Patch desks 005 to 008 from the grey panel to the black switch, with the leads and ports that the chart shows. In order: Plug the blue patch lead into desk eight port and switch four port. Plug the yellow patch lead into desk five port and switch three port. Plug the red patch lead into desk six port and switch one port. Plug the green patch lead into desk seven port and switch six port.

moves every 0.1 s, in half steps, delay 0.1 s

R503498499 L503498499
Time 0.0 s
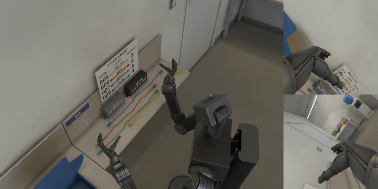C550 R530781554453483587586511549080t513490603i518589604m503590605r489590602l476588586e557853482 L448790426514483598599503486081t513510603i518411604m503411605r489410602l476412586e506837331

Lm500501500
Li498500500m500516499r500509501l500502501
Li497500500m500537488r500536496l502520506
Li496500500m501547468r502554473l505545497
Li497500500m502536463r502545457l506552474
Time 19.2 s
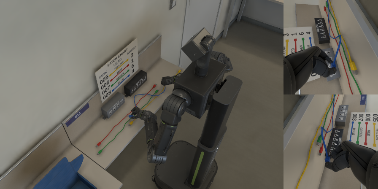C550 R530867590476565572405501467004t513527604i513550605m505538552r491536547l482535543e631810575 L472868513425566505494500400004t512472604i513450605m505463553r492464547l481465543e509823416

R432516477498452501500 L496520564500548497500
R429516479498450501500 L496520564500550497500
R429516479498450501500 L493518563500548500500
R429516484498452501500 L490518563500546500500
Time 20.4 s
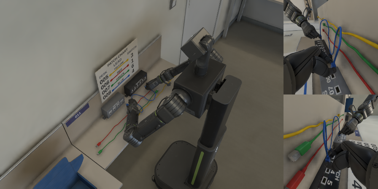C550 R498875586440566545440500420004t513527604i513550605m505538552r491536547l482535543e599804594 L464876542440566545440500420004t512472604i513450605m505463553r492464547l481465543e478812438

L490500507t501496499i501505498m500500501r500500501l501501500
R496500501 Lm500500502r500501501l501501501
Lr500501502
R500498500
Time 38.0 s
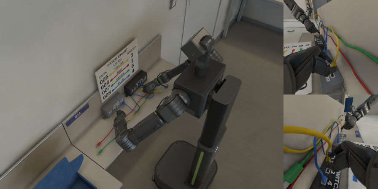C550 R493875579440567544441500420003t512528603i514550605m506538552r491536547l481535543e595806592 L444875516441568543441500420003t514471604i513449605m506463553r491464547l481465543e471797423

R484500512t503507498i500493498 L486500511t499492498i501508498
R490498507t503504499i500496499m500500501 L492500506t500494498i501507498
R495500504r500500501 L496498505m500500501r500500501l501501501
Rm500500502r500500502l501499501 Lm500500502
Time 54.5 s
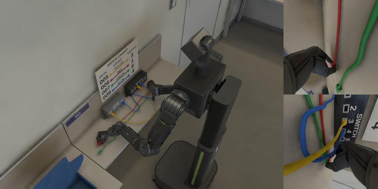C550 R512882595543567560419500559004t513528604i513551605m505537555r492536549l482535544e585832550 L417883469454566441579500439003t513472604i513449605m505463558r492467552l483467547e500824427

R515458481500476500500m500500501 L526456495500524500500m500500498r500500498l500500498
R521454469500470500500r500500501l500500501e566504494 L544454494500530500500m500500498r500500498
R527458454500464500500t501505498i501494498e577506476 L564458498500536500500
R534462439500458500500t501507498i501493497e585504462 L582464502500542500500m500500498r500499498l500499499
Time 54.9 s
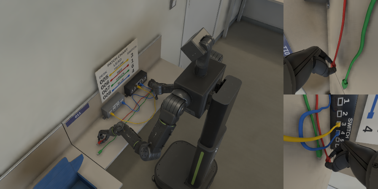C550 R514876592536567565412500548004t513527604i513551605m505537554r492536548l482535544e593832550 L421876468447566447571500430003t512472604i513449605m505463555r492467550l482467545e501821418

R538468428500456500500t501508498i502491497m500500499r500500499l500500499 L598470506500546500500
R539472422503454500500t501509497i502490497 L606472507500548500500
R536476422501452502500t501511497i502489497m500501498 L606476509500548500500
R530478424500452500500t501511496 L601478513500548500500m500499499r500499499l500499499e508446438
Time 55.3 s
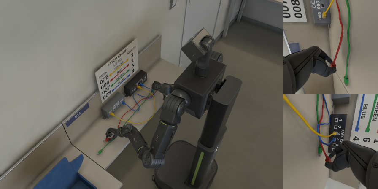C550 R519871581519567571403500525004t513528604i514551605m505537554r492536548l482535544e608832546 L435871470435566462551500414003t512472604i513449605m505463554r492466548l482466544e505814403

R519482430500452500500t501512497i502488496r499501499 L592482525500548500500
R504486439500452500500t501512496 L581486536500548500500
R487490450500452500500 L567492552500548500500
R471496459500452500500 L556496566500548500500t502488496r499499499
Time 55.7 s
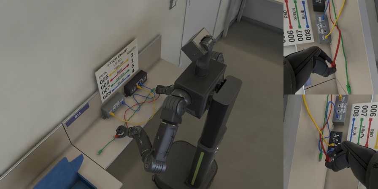C550 R522867569498567574400500497003t513528604i514551605m505538553r491536547l482535543e619828550 L450867474427566481525500403003t512471604i513449605m505462553r492465548l482465543e506806395

R462500467500452500500 L547498577500548500500
R456500469498452501500 L542498581500550500500
R452500471498452501500 L538500582500550497500
R452502474498450501500 L535502582500550497500
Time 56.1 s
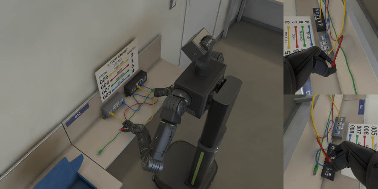C550 R516867562478567571405500470003t513528604i515551605m505538553r491536547l482535543e619826557 L459867487424566501498499400004t513472604i513449605m505462553r491464547l482465543e503806396

R447508480499450498500 L526506583502550499500
R441514492499450498500 L515514585502548499500
R432522504497452500500 L499522587500548500500
R425528517498452501500 L483528589500548500500
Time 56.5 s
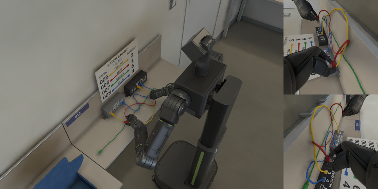C550 R506868557459567562417501444003t512529604i515551605m505538553r491536547l482535543e612824567 L463868501428566522470499405004t513472604i513449605m505462553r491464547l482465543e494806403

R422530530498458501500t503511497i500487495 L468530586500544500500
R424528536498464501500 L457528579502538499500
R431522541498474501500 L454522568500528497500
R438516540500482500500 L453514557499518498500
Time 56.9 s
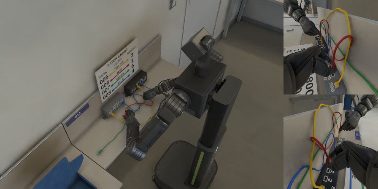C550 R493873560445567549434500425004t512528604i513550605m505538553r491536547l482535543e598819579 L459873517436566540447499415004t513472604i513449605m505462553r491464547l482465543e482806416

R449510539t503513496i502489496 L456508544
R459504532 L460504533
R470502523t503511496i502491497 L471502525
R479500516t502510497i501492498 L481500515
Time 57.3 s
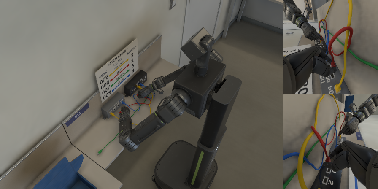C550 R483876566441567545440500420004t513527604i513550605m505538553r491536547l482535543e587814584 L451876525440566545440500420004t513472604i513449605m505462553r491464547l482465543e474803427

R489500511t501505499i500496499 L490500510
Rm500499501r500499501 L494498505
R497498502m500499502l501500501
Rt501506498r500499502
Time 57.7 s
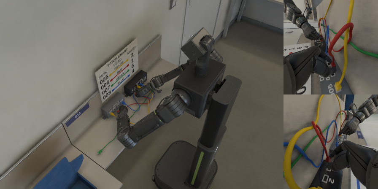C550 R480876569441567545440500420005t513527604i513550605m505538553r491536547l482535543e584813585 L448876527440567545440500420004t513472604i513449605m505462553r491464547l482465543e472802431

hold
hold
hold
R500498500 L500500500501500502500
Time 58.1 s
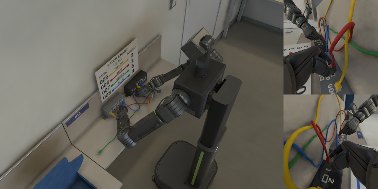C550 R480876569441567545440500420004t513527604i513551605m505537554r491535549l482535544e583813585 L448876527440567544440499420004t513472604i513449605m505462553r491464547l482465543e472802431

R497496502 L498498501
R494496505502502499500 L498498501
R492496509 L497496502502498499500
R490498507 L497496502
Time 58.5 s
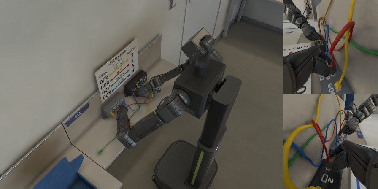C550 R479875569441567545440501420004t513527604i513551605m505537554r491535549l482535544e583812585 L448876528440566545440499420004t513472604i513449605m505462553r491464547l482465543e472802431

R490498507 L497496502502498499500
R492498506 L497496502503498500500
R493498508 L497496502
R493498508
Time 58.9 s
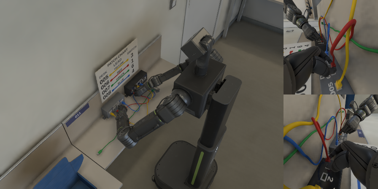C550 R477875571442567546439501421004t513527604i513551605m505537554r491535549l482535544e580812585 L447875528440566545441501419004t513472604i513449605m505462553r491464547l482465543e472803431

R492498506 L500498500
hold
R495500504t499506498i501494498m500500501 L500498500
Rt499505499i501495499
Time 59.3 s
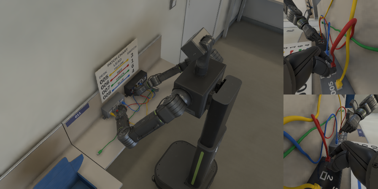C550 R476875572442567546439501421004t514527604i513551605m505537554r491535549l482535544e579811586 L446875528439566545441501419004t513472604i513449605m505462553r491464547l482465543e472803431

R498500501
Rl500499501
hold
hold
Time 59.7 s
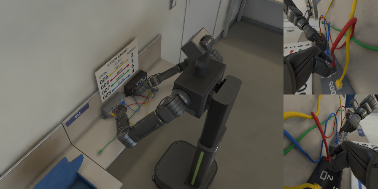C550 R475875572442567546439501421004t513527604i514550605m506537555r491535549l482535544e579811586 L446875528439566545441501419004t513472604i513449605m505462553r491464547l482465543e472803431

Rt500507498
Rt500508498i501494498l500501499
Rt499506498i500496498
Rt500507498i501494498
Rt499506498i500496498l501500500
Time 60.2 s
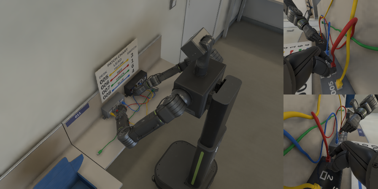C550 R475875572442567546439501421004t513527604i513550605m506537555r491535549l481535544e579811586 L446875528439566545441501419004t513472604i513449605m505462553r491464547l482465543e472803431

hold
hold
Rt500506499 L501500502
L500500503
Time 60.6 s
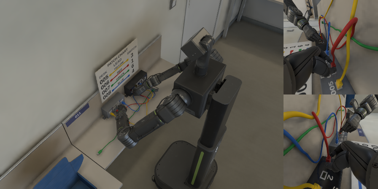C550 R475875572442567546439501421004t513527604i513550604m506537555r491535549l482535544e579811586 L446875528439566545441501419004t513472604i513449605m505462553r491464547l482465543e472803431

L496498505
Rt500507498i501495499 L494498505
Rt500506498i501496499 L492498506
Rt500507498i501494499 L492500506
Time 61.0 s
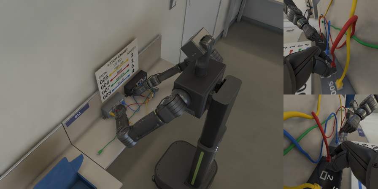C550 R475875572442567546439501421004t513527604i513550605m506537555r491535549l482535544e579811586 L445875529439566545441501419004t513472604i513449605m505462553r491464547l482465543e472803432

Rt500506499i501495499m500500499r500500499 L492500506
L492500506
L492502506
Rm500500501
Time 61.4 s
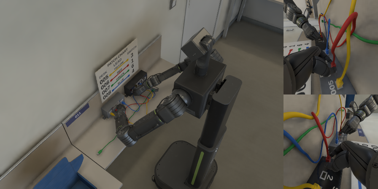C550 R475875572442567546439501421004t513526605i514550605m506537555r491535549l482535544e579811586 L444875530439566545441501419004t514472604i513449604m505462553r491464547l482465543e471802434

hold
hold
hold
Rt499508497i500494498
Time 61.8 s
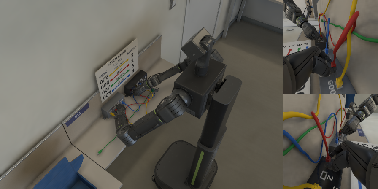C550 R475875572442567546439501421004t513527605i514550605m506537555r491535549l482535544e579811586 L444876530439566545441501419004t514472604i513449604m505462553r491464547l482465543e471802434

Rt499506498i500496499
Rr500500501
hold
hold
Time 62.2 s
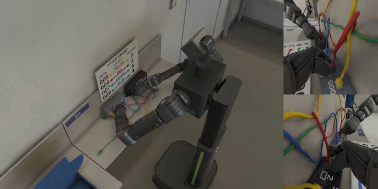C550 R475875572442567546439501421004t513527604i513551605m506537556r491535549l482535544e579811586 L444876530439566545441501419004t514472604i513449604m505462553r491464547l482465543e471802434

Lt500487496i502510497
R498502501t500510497i501491497 L497498502t500480492i503517494
R498504504t501513496i502488496m500500499r500501499 Lt502473487i505524489
R495504506t501515495i502487495m500500498r500501498l500500499 L494498502i505525488
R493502508t501517494i503484494 L492500503t502473487i505526487
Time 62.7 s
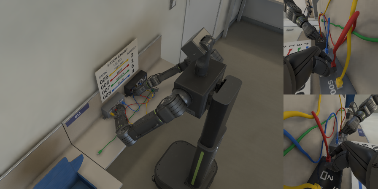C550 R475876572442567546439501421004t513527604i513550605m506537555r491535549l482535544e578811586 L444875530439566545441501419003t513471604i513449605m505462553r491464547l482465543e471802434

R490500510t501520492i503482492m500501498 L489500506
R489500511t502523491i504480491 L489502506
R489500511t502525489i504477489 L489500506
R493502508t502527487i505475487l500501499
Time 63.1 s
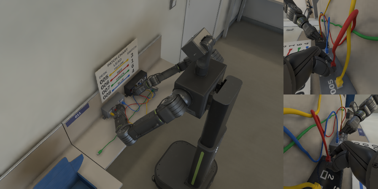C550 R474876573442567546439501421003t513528604i513549605m506538553r491536548l482535543e577810586 L443875530440566545441501419002t513470604i513449605m505462553r491464547l482465543e471802435

R498502504r500501499 L495500504
R500500500 L500500503
R502500499 L501500502
hold
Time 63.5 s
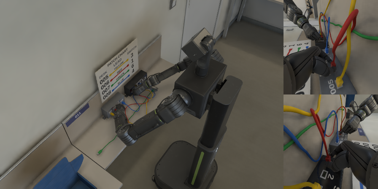C550 R474876573442567546439501421003t514528604i514550605m506538553r491536547l481536543e577810586 L443875530440566545441501419002t513470604i513449605m505462553r491464547l482465543e471802435

hold
hold
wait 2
R500500503 L496500501
R498500504 L494500502
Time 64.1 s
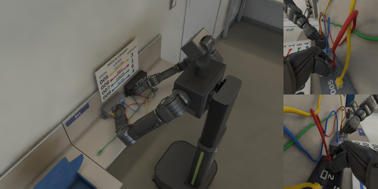C550 R474876573442567546439501421003t513528604i514549605m506538553r492537547l481536542e577810586 L443875531439566545441501419002t513470604i513449605m505462553r491464547l482465543e471802435

R495500506 L490500503
R491500512 L486500505
R488502514 L483500508
R486502518 L480502510
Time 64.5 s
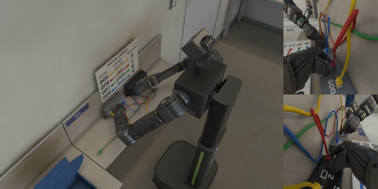C550 R474876573442567546439501421003t513529604i514550605m506538553r492537547l481536542e576810586 L443875530440566545441501419002t513470604i513449605m505462553r491464547l482465543e471802435

R483502518 L479502511
R483502518 L477502513
hold
R490502513
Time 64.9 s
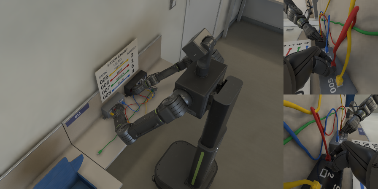C550 R473876574442567545439501420002t514529604i514550605m506538553r492537547l481536542e574809586 L442875531440566545441501419002t514470603i514449605m505462553r491464547l482465543e470802437

L485502507
Rt500525488i505474486
Lt500475488
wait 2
R493502510500502500500 L489502506
R496500505 L492500503
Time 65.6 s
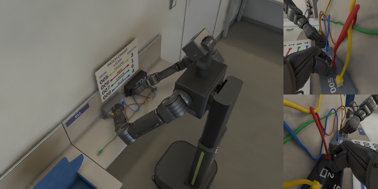C550 R473876574442567545439501420002t514529603i513550605m506538553r492537547l481536542e574809586 L442875531440566545441501419002t514470603i514449605m505462553r491464547l482465543e470802437

R500500503 L498500501
R503498500 L503498498
R504498499 L505498496
R505498496 L505498496
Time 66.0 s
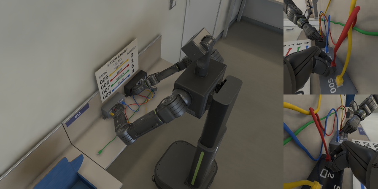C550 R473876574442568546439501421003t513528603i513550605m506538553r492537547l481536542e575809586 L442875531440566545441501419002t513470604i513449605m505462553r491464547l482465543e470802436

hold
hold
R503498500t500519493i504481491 L502498499
R501498502t498511497i502488496 L498498501
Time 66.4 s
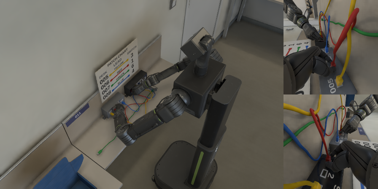C550 R473876574442567546439501421003t513528603i513550605m506538553r492537547l481536542e576810586 L442875531439566545441501419002t513470603i513449605m505462553r491464547l482465543e471802435

R500498503
Rt499513496i503486495
Rt499516494i503483493
Rt500519493i503480491
Rt500521491i503478489
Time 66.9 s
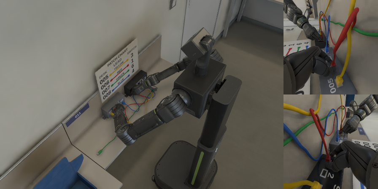C550 R473876574442568546439501421003t512528604i514550605m506538553r492537547l481536542e576810586 L442875531439566545441501419002t513470603i513449605m505462553r491464547l482465543e471802436

Rt501524490i504476488
Rt500512496i500486494 Lt501487495i503515495
R502498499t499500500i499500500 Lt500501500i500501500
Rt500499500i500501500 L502498499i500499500
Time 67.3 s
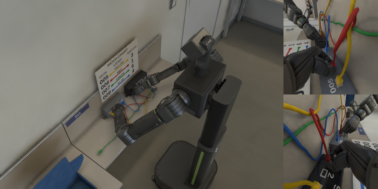C550 R473876574442567546439501421003t513528604i514550605m506538553r492537547l481536542e576810586 L442875531439566545441501419003t513470604i514448605m505462553r491464547l482465543e471802436

Rt500498500i500502500 Lt499501500i499499500
Rt500498500i500502500 Lt499501500i499498500
Rt500497500i500503500 Lt500502500i500498500
Rt500494500i499506500m500499503r500498502l500499503 L503498500t500508500i500494499m500502503r500500502l500500501
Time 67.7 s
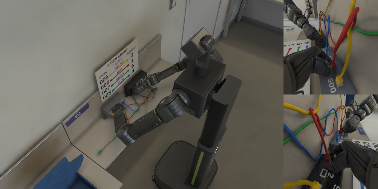C550 R473876574442567546439501421007t513525604i514553605m506538553r492537547l481536542e576810586 L442875531439566545441501419006t513472604i513446606m505462553r491464547l482465543e471802435

Rm500498506r500499503 Li500494500m500501503r500501503l500501505
Ri499504500m500498506r500498505l500499503 Li500497500m500501506r500501506
Rm500500506r500499503l501499504 Lm500501506r500501505l500501502
R503496498i499501500r500500502 L503496498t500501501i500501500m500500505l500500501
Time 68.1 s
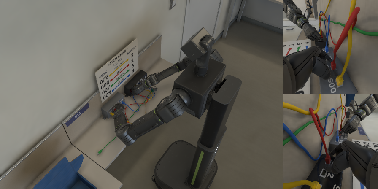C550 R473876574442567546439501421015t512520604i513559605m506536559r492534551l481534546e576810586 L442875531439566545441501419015t513480604i513441605m505464558r491466552l482466547e471802435

R505492496m500501503r500500502l500500502 L506490495m500500504l500500501
R511486494500502500500l500500501 L509482488500498500500m500500502r500500502
R515478493500504500500r500500502l500500501 L510474480500494500500l501500501
R521472491500510500500r500500502 L507468467500484500500m500500501l501500501
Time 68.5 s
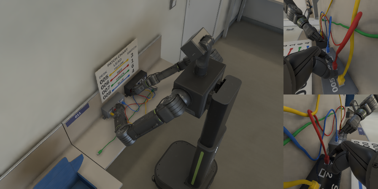C550 R474874574443568546438501421016t512520604i513559605m506537562r492534553l482534549e578810587 L443873529439566544442501418015t512480605i513441605m505464562r491466554l481467548e471801433

R527466492500518500500 L500466454500476500500
R530464497500526500500 L492466441500466500500l500500501
R532464503501536502500r500499501l500499501 L486468433500458500500
R535468506501542502500 L479472427500454500500
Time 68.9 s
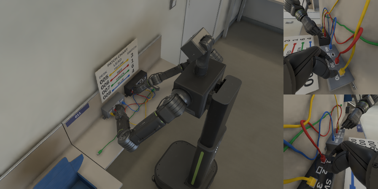C550 R478869573448568552430501428016t512520604i513559605m506537562r492534555l482534549e583812585 L443868522434566535454501411015t512480605i513441605m505464562r491466555l482467549e473801425

R536472508501546502500 L475474426500452500500
R536478510501546502500l501500500 L474478424501450502500
R534482512501546502500 L475484426501450502500e539514459
R533490510500546500500 L477492427498450501500
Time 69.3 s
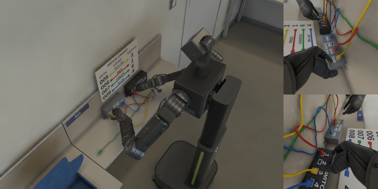C550 R484865575462568563414501448016t512520604i513559605m506537562r492534556l482533550e591819578 L438864509427567515481501402015t512480605i513441605m505464563r491466555l482467549e481804415

R533496510500548500500 L476498430498450501500
R533500510501548502500e504528449 L477502431498450501500
R535502509503548500500e501526452 L477504431498450501500
R533504507503546500500 L477504431498450501500
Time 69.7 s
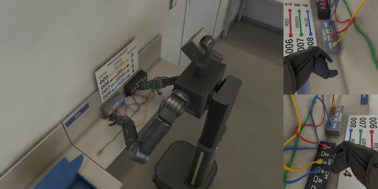C550 R490864577481568571404501473016t512520604i513559605m506537562r492534556l482533550e593825570 L434864496426567494509501400015t512480605i513441605m505464563r491466555l482467549e487805409

R532504508500546500500 L477504431498450501500
R532506508500546500500 L476504433500450500500
R530504510500546500500 L476504433500450500500
R532508508501546502500 L476506433498450501500
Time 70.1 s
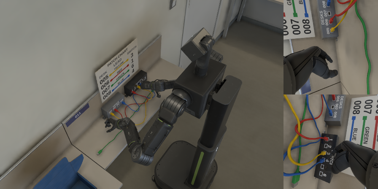C550 R496865579500568573400501499016t512520604i513559605m506537562r492534556l482533550e593828562 L430865484431567473537501407015t512480605i513441605m505464563r491466555l482467549e491808407

R532510508503546500500e484520437 L475510428498450501500
R536518510502546499500e486518433 L474516424498450501500
R539524511502544499500 L473524420498450501500
R537530509500540500500 L473528420498454501500
